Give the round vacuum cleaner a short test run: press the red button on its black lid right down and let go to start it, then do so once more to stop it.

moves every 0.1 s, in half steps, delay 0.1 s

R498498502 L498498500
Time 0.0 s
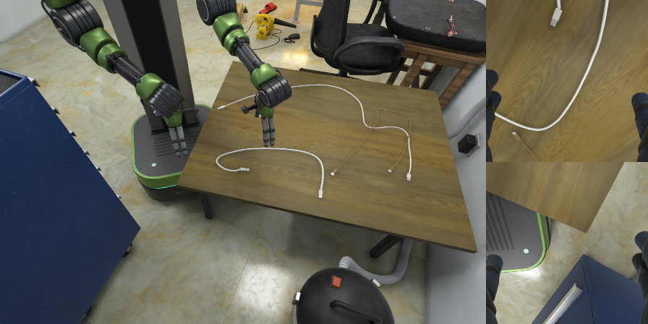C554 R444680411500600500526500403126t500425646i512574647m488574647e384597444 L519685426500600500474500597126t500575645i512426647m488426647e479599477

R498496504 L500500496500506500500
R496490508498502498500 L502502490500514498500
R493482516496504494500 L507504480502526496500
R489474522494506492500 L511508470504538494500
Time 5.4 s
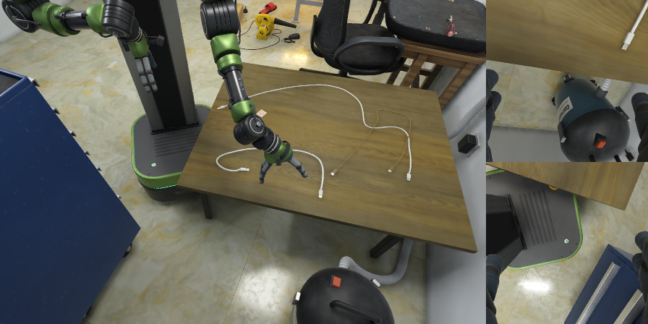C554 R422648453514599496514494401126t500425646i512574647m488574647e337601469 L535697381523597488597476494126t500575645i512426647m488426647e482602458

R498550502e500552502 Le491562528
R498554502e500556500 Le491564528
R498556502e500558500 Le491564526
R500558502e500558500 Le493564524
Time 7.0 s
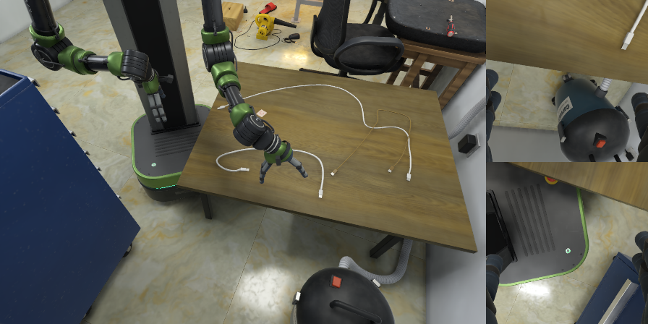C554 R422684453514599496514494401126t500425646i512574647m488574647e337636469 L535697381523597488597476494126t500575645i512426647m488426647e479640470

R500538500e502548500 Le500548500
R500534502e500538500 L500500502e500538500
R500528502e500530500 Le500530498
R500524502e500524500 Le500524498
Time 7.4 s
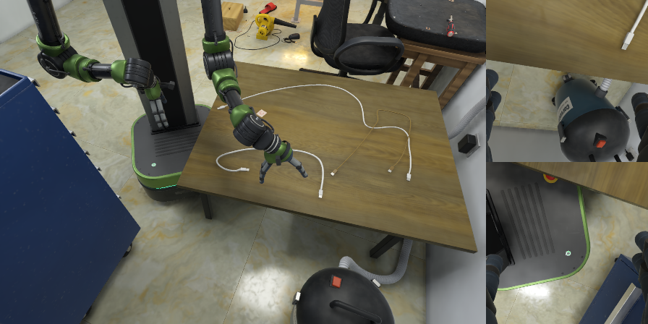C554 R422690453514599496514494401126t500425646i512574647m488574647e337644469 L535697381523597488597476494126t500575645i512426647m488426647e478648471

R500520502e500520502
R500514502e500514502 L498500500
hold
hold
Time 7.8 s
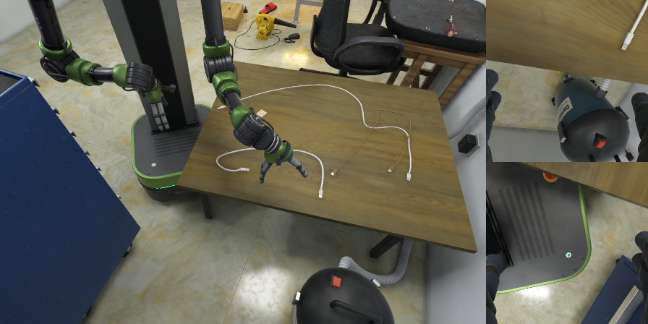C554 R422694453514599496514494401126t500425646i512574647m488574647e337647469 L535697381523597488597476494126t500575645i512426647m488426647e478651471

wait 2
R498502500
R498506500
R498510500e500510502 Le500510498
R500516500e500518500 Le500518498
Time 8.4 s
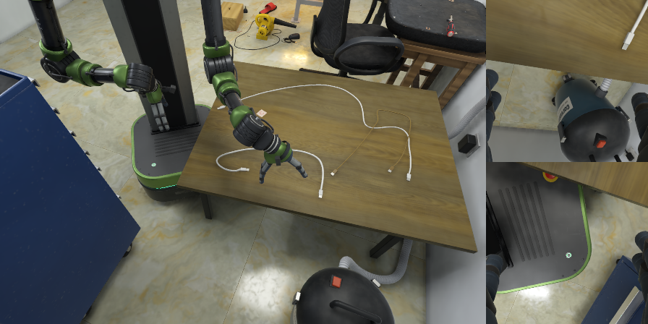C554 R422694453514599496514494401126t500425646i512574647m488574647e337647469 L535697381523597488597476494126t500575645i512426647m488426647e478652471

R500522502e500526500 L500498502e502526498
R500526502e500530500 Le502528496
R500530502e500532500 Le502532496
R500536502e500536502 Le502536494
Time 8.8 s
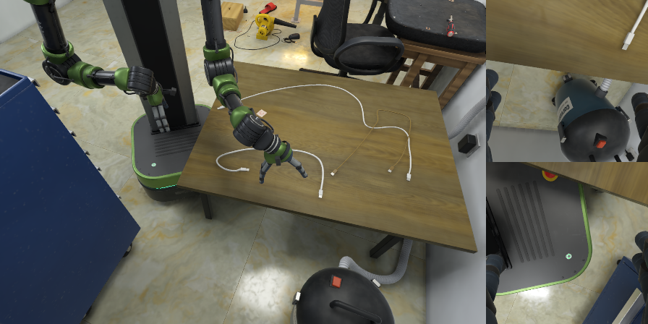C554 R422697453514599496514494401126t500425646i512574647m488574647e337651469 L535697381523597488597476494126t500575645i512426647m488426647e479655470

R500540500e500542502 Le502540494
R500546500e500546502 L500498500e502544492
R500548500e500550502 Le504548490
R500552502e500554502 Le504550488
